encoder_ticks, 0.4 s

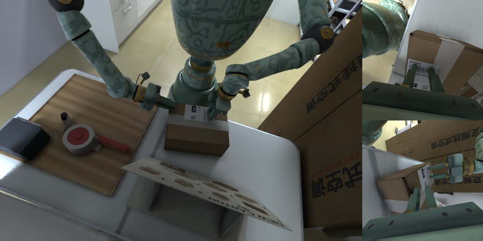R joints 53 67 -114 96 -147 -45 -61, 316 -231 133, 28 89 -35, 10 34 94, 14. L joints 68 2 -102 81 90 -78 -1, 363 -79 118, -5 -15 -99, 95 -30 0, 31. Torso joints 380. Base. Camera 764 -374 723, -52 22 -82, 23 97 12
2656,2813,755,3135,378,1535,1357,14,2824,2070,885,2973,3076,1161,2039,31,380,0,0,2048

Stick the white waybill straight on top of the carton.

2617,2790,746,3030,416,1430,1367,6,2820,2070,884,2969,3073,1165,2035,31,379,0,0,2048
